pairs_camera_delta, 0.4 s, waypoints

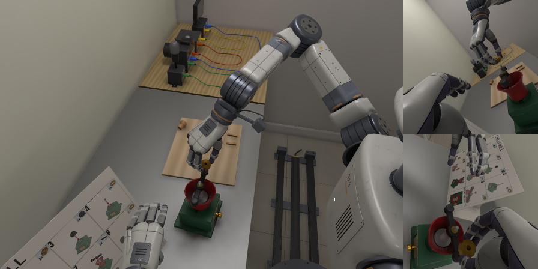R 11 79 788, -1 69 73, -82 41 -39, 21, tips 15 29 124, 23 65 125, 5 64 125, -10 42 56, -22 42 51. L -96 229 656, 3 16 99, -5 99 -15, 96, tips 15 12 123, 21 -106 124, 4 -106 125, -13 -107 122, -28 -104 102. Base. Camera 835, 0 -69 -72

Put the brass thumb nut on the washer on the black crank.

R: position x=-15 y=+32 z=-24 rotation rx=-0.2 ry=-1.6 rz=-1.1 grip=-15 thumb thumb_x=+2 thumb_y=+20 thumb_z=-6 index index_x=-1 index_y=-10 index_z=-4 middle middle_x=+0 middle_y=-10 middle_z=-4 ring ring_x=+0 ring_y=-1 ring_z=+1 little little_x=+0 little_y=+0 little_z=+0 | L: position x=+0 y=+0 z=-1 rotation rx=+0.1 ry=+0.0 rz=+0.0 | base forward=+0 left=-1 turn_left=+0.0
